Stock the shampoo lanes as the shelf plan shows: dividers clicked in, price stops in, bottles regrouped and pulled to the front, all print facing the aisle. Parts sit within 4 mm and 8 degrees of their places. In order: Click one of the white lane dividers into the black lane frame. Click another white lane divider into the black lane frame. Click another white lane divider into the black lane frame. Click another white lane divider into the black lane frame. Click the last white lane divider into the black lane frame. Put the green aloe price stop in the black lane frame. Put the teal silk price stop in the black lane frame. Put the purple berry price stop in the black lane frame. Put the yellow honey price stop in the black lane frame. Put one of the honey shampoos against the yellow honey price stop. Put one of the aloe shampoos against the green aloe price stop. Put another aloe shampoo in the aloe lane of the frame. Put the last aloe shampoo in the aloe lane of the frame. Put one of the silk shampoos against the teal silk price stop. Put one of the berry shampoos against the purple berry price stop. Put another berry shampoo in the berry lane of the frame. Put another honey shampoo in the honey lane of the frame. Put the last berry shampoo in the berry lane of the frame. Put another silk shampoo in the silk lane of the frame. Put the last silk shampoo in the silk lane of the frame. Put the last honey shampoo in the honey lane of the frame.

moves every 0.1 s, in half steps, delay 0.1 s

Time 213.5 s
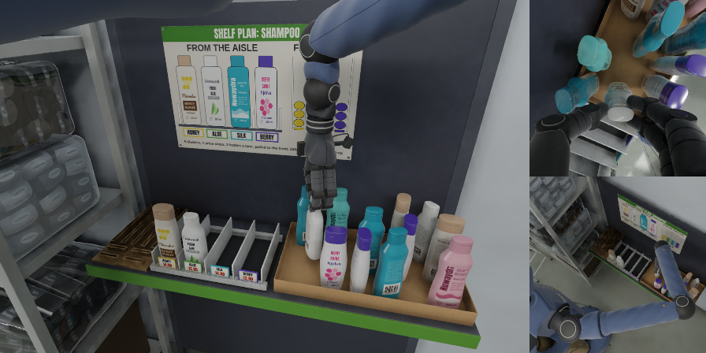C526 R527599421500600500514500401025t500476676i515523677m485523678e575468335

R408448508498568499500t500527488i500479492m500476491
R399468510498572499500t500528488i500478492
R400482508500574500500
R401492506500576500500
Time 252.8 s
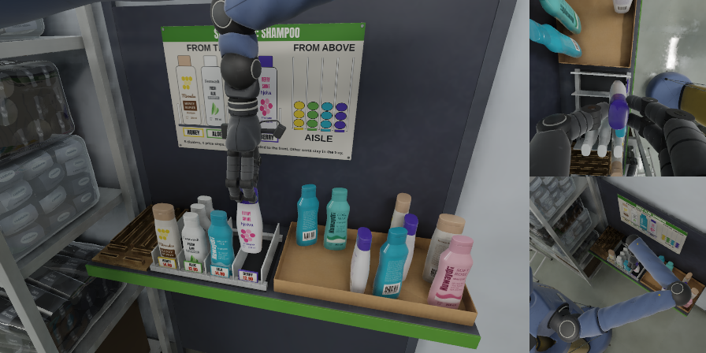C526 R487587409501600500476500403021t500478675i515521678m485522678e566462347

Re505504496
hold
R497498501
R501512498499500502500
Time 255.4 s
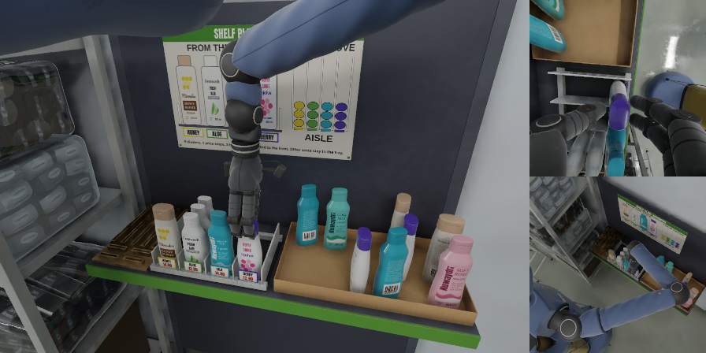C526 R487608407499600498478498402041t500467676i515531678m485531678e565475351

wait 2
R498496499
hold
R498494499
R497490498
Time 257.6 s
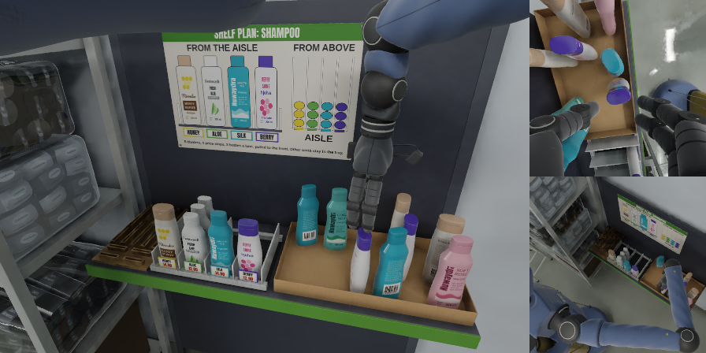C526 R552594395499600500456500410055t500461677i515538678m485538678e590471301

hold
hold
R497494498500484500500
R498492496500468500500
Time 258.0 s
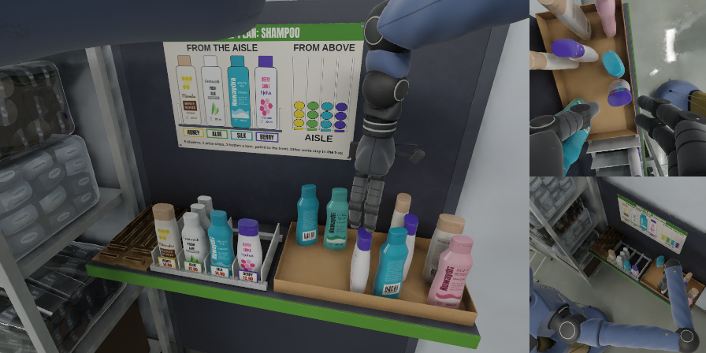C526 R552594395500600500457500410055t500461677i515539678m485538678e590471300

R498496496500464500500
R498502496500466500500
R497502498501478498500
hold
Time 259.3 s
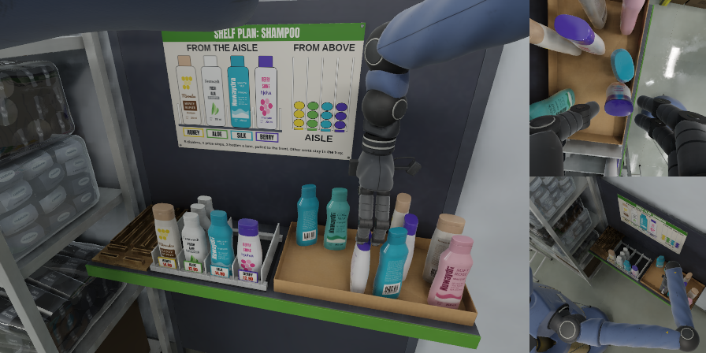C526 R553604394500600499484499401055t500461677i515539678m485538678e590473303

R497510498
hold
hold
hold
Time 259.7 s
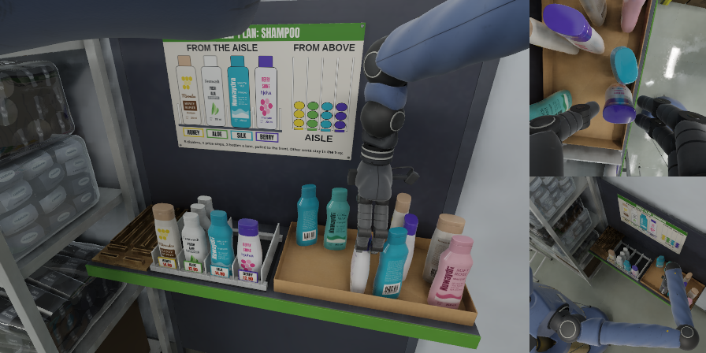C526 R553608394500600499485499401055t500461677i515539678m485538678e590475304

R498498499t500504500i500496500m500496500
Rt500505500i500495500
Rt500505500m500495500
Rt500505500i500495500m500496500
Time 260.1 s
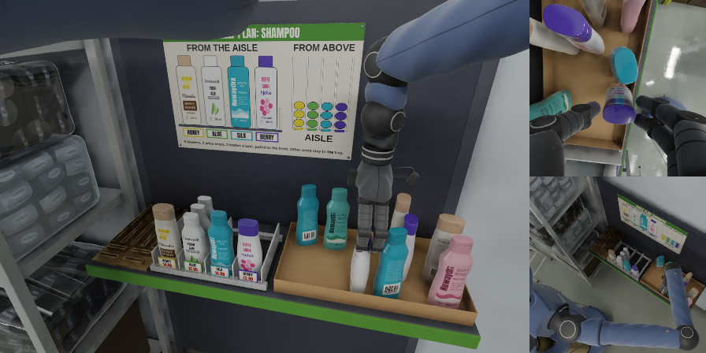C526 R553608394500600500485500401050t500463677i515536678m485535678e590475304

R497496498t500505500i500495500m500496500
Rt500505500i500495500m500496500
Rt500501500i500495500m500501500
Rt500499500i500495500m500501500
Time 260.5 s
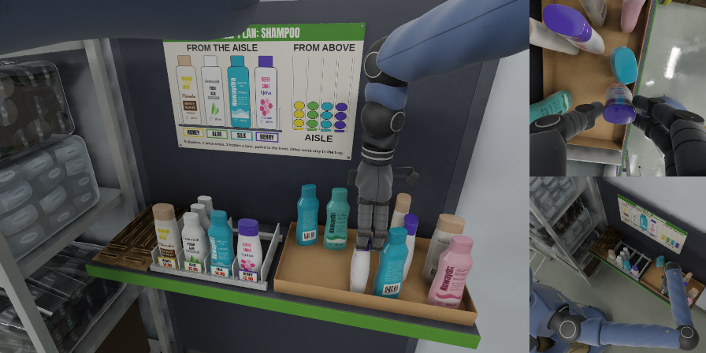C526 R553608394500600500485500401041t500468677i515530678m485532678e590475304

Rt500502500i500499500m500499500
Rt500513496i500493498m500491498
Rt500523493i500487496m500484496
Rt500519493
Rt500520493i500485495m500483495
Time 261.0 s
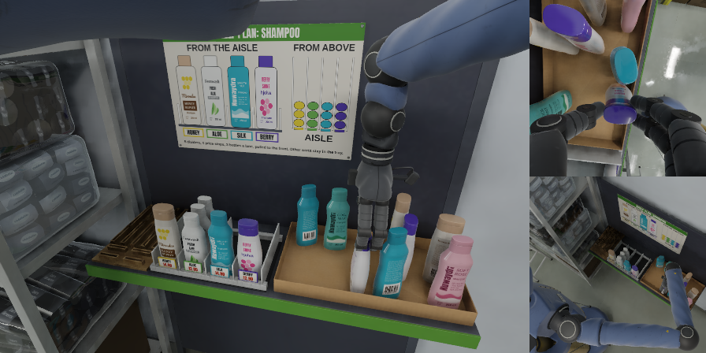C526 R553608394500600500485499401037t500471676i515528678m485531678e590475304

Rt500520493i500484495m500482495
Rt500521493
Rt500521492i500483495
Rt500522492m500481495
R497492498i500482494
R494472498500502500500t500523491m500480494
R489446503500506500500t500524491i500481494
R466420512501522498500t500525490i500480493m500478493e496470502
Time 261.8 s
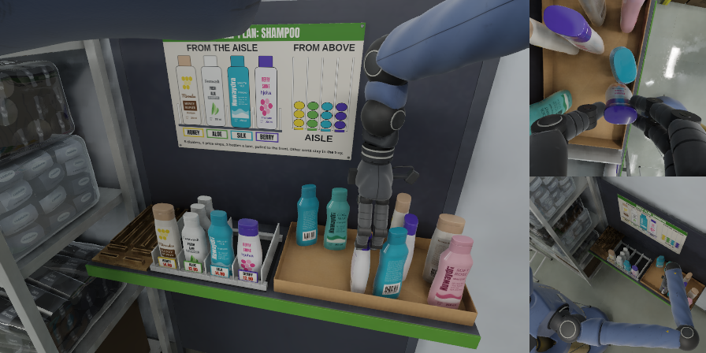C526 R553606394500600499484499401036t500471676i515528678m485531678e590475303

R443410519501540498500t500528488i500478492m500476492e488466523
R423424529498556499500e483476546
R409448535497566501500e477484563
R403472538498572499500e469486575
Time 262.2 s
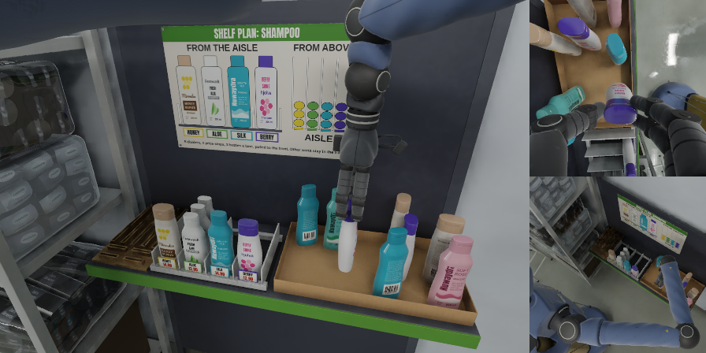C526 R542589398500600501458501409035t500472676i515527678m485531678e588468307

R403484538500572500500e466492576
R401490537500572500500
R402492535500572500500
R402496535500574500500
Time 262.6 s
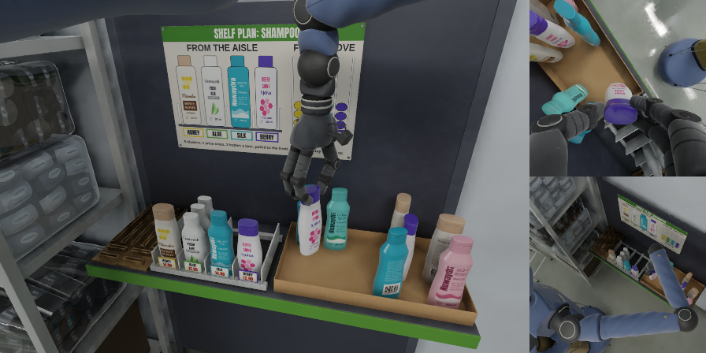C526 R521586407500600500417500445035t500472676i515527678m485531678e580466324

R401496537502574501500e458508575
R398498538502576501500e451508578
R410500533500566500500e452492569
R430502525500552500500e456480555
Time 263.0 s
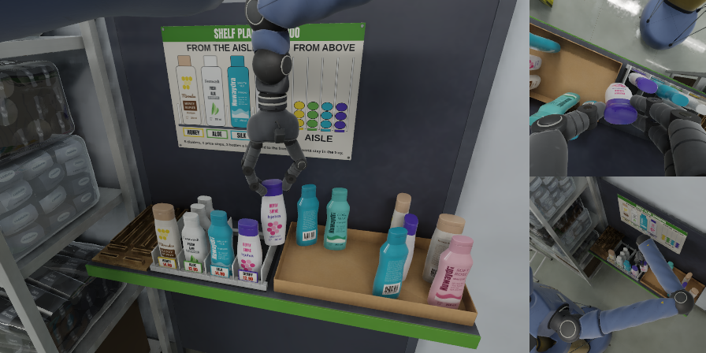C526 R500586416500600500400500498035t500472676i515527678m485531678e570467342

R458498514502532501500e475486529
R485496502502512501500
hold
hold
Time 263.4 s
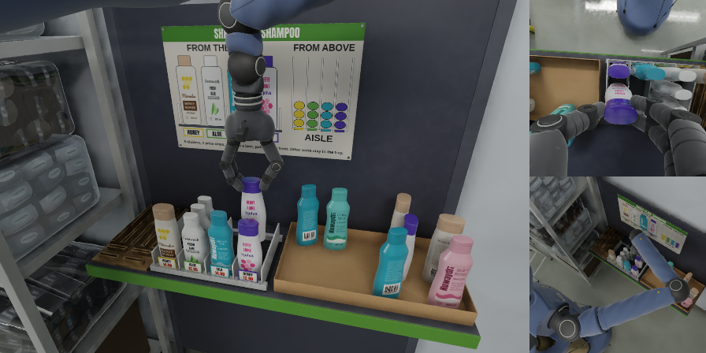C526 R490587419500600500403500524035t500472676i515527678m485531678e564464350

R502512494502500504500
R504532490506500506500
R504546486
R499552487
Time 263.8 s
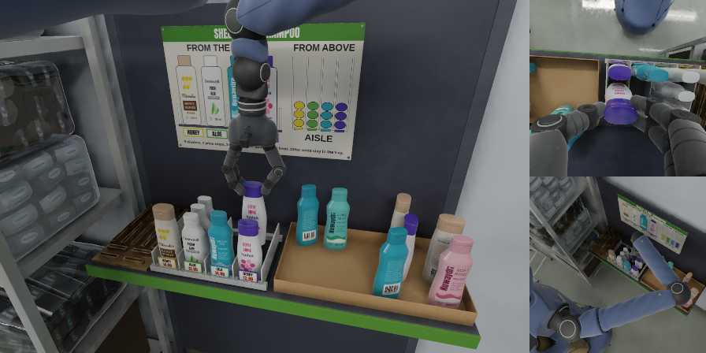C526 R491591418498600502403498524035t500472676i515527678m485531678e566467348

R493552489
R493546489e500528504
R496534491e502520501
R498524492e504518498
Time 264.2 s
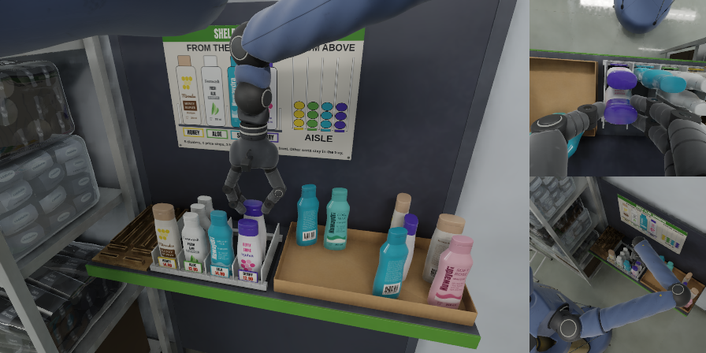C526 R491603416497600502403497524035t500472676i515527678m485531678e567474349

R496518495e503516499
R497514498e503514499
R497504501e500508500
Re501506498
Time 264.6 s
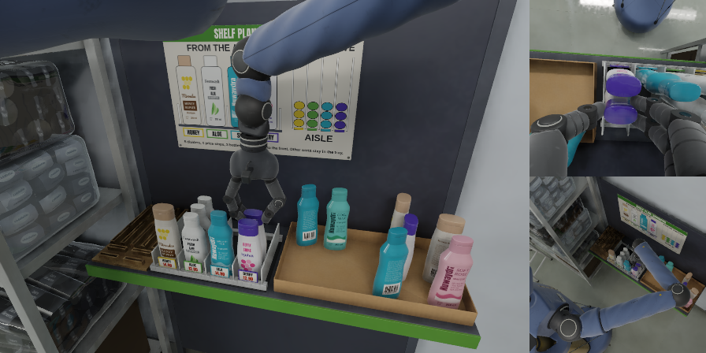C526 R491608416497600502403497524035t500472676i515527678m485531678e567477349

R498498496t500527489
hold
R497500498t500520493i500483495m500482495
Rt500507498i500494499m500494499
R497498498t500499500i500501500m500501500
Rt500498500i500502500m500502500
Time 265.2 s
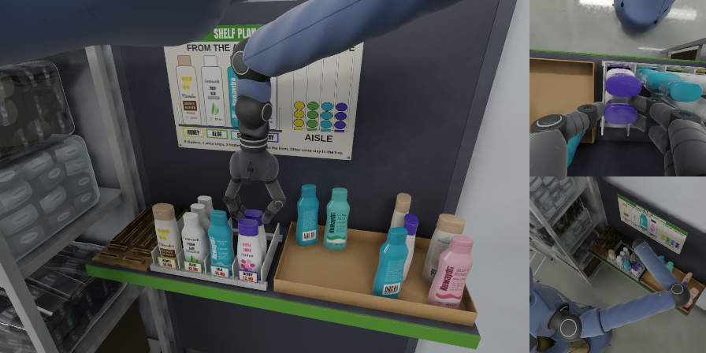C526 R491608416497600503403497524037t500471676i515528678m485531678e567477349

Rt500498500i500503500m500503500
Rt500497500i500504500m500504500
Rt500491500i500510500m500508500
hold
Ri500505500m500502500
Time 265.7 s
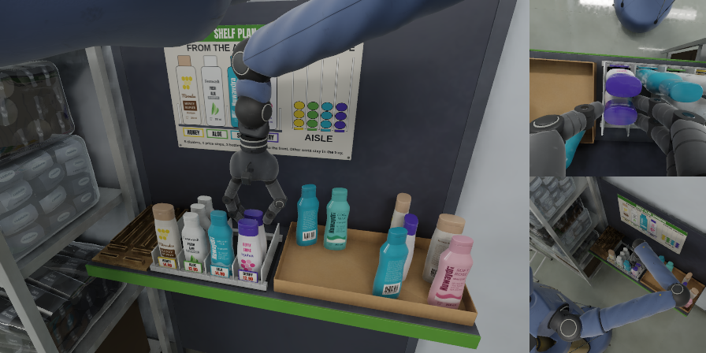C526 R491608416497600502403497524047t500466676i515533678m485537678e567477349

hold
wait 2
R498496499
R498494499
R499490497
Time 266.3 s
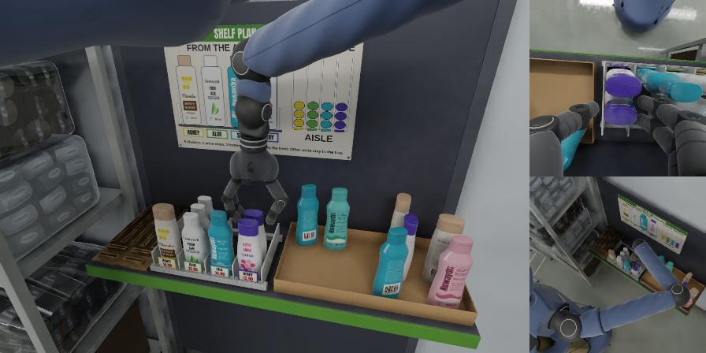C526 R491608416497600502403497524057t500460676i515539678m485539678e567477349

R501472498500502500500
R507454500500508500500
R534438502498522499500
R564436503496536500500e527472458
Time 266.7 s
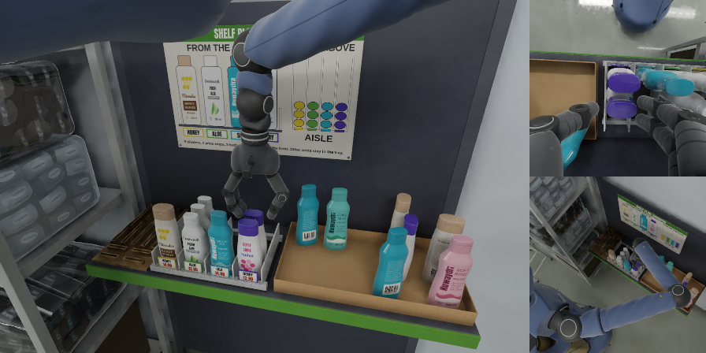C526 R492603416497600503404497526057t500460676i515539678m485539678e568475347

R590454507496550502500e534482446
R608476509494562501500e534498446
R616490511494566501500e533512448
R617494512494566501500e532518449
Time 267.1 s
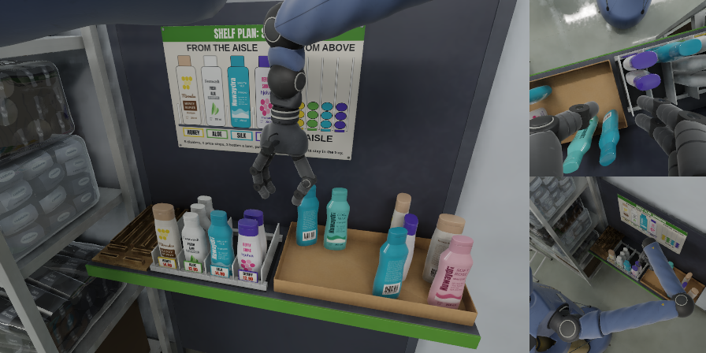C526 R511593417497600501419497559057t500460676i515539678m485539678e575470336

R616496511496566502500e526514455
R614496510497566501500
R615494509497566501500
R615496509498566503500
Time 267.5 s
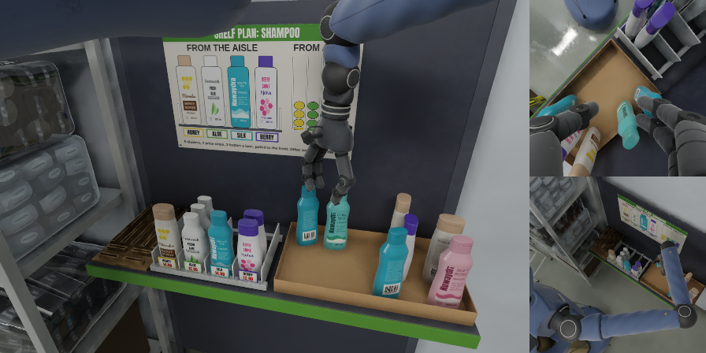C526 R537593420494600499458498591057t500460676i515539678m485539678e581473325

R615498509498564503500e516514467
R617498510499566502500e513512472
R613496512501564503500e510520480
R608498509501560503500e510518480
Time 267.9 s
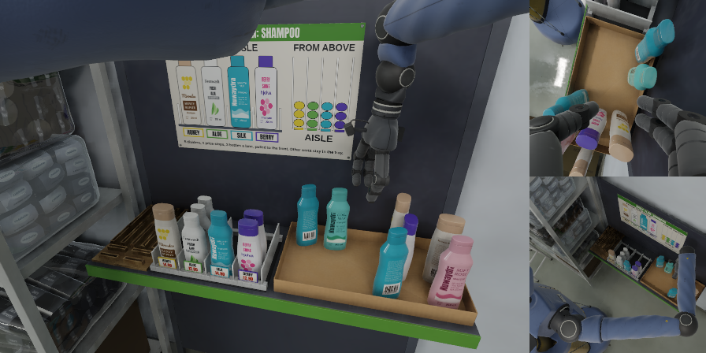C526 R563593422491600501508500600057t500460676i515538678m485539678e585476318

R587500505502550501500e505514492
R560502502502536501500
R529500502503518499500
hold
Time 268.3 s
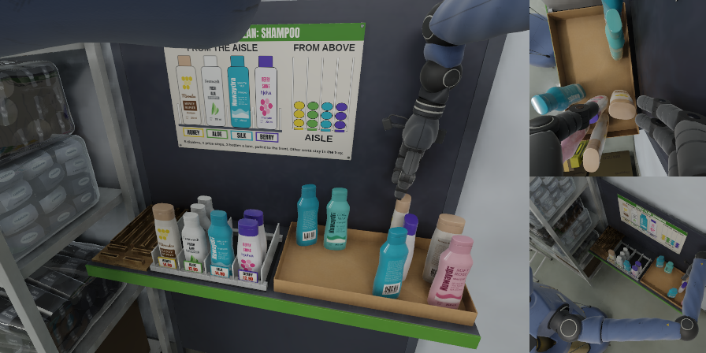C526 R583593424488599505544501590057t500460676i515538678m485539678e587479314

hold
hold
hold
hold
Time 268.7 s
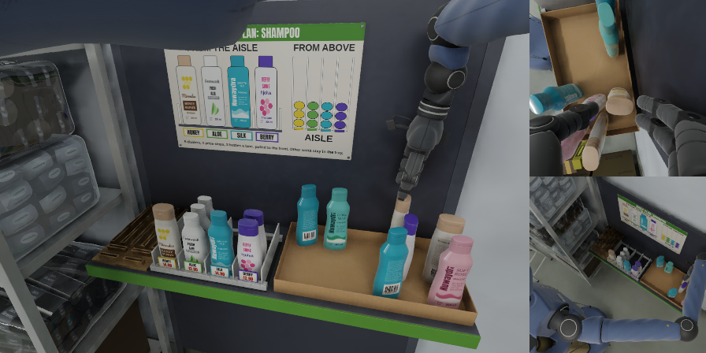C526 R585594424489599506546500589057t500460676i515538678m485539678e587480313

R499520497498498499500
R502544497498496499500
R501548498
R499536497
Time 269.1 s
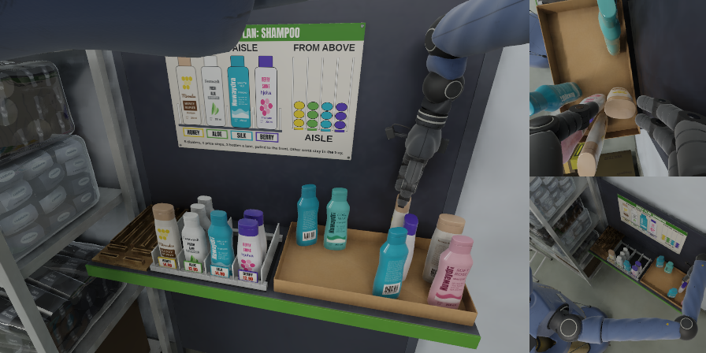C526 R585600424489599505545500590057t500460676i515538678m485539678e586482315

R497516498
hold
hold
R497496498
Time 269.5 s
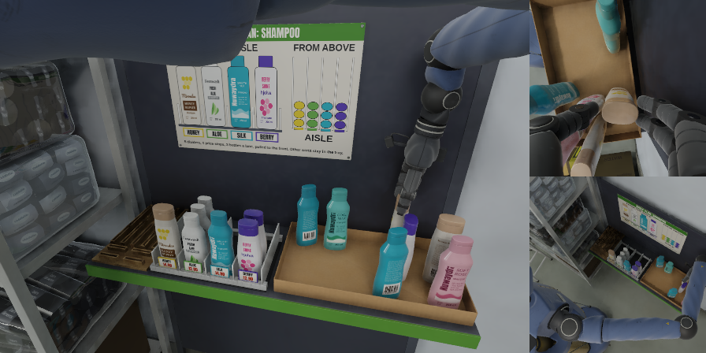C526 R585604424490599505545500590057t500460676i515538678m485539678e586484316

Rt500503500i500496500m500496500
Rt500504500i500495500m500495500
Rm500495500
Rt500504500i500495500m500495500
